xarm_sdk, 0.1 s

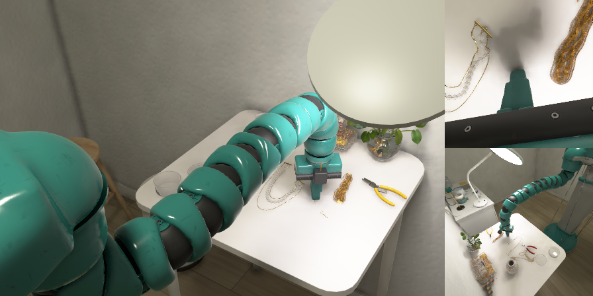R 815 -214 13, 8 6 -100, 59 -81 0, 0. Camera -101 -640 819, 66 52 -54, 59 -81 -6
arm.set_servo_cartesian([815.3, -213.7, 12.9, 180.0, -5.4, 36.0])
arm.set_gripper_position(0)

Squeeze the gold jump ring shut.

arm.set_servo_cartesian([808.7, -219.6, 9.9, 179.9, -3.4, 36.1])
